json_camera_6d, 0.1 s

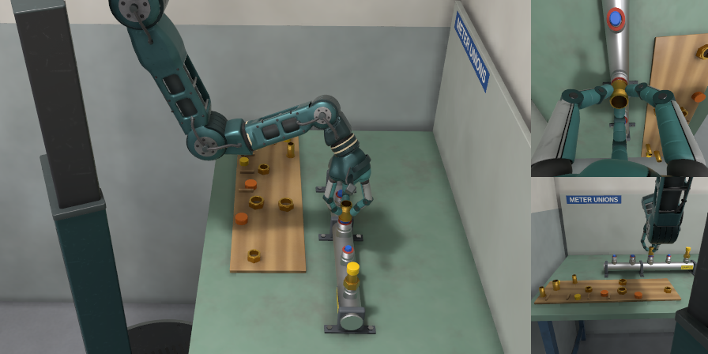R 186 69 1577, 0 80 60, -83 -33 45, 22, tips 0 -19 152, 16 9 152, -17 10 152. Base. Camera 1960, 0 -80 -60
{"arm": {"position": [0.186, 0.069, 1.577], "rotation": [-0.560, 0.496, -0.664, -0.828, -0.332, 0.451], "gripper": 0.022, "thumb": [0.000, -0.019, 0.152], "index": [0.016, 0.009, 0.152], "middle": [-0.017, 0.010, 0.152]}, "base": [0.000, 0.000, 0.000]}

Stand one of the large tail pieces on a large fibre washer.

{"arm": {"position": [0.186, 0.072, 1.579], "rotation": [-0.560, 0.496, -0.664, -0.829, -0.331, 0.451], "gripper": 0.007, "thumb": [0.000, -0.010, 0.148], "index": [0.003, 0.001, 0.146], "middle": [-0.006, 0.003, 0.147]}, "base": [0.000, 0.000, 0.000]}
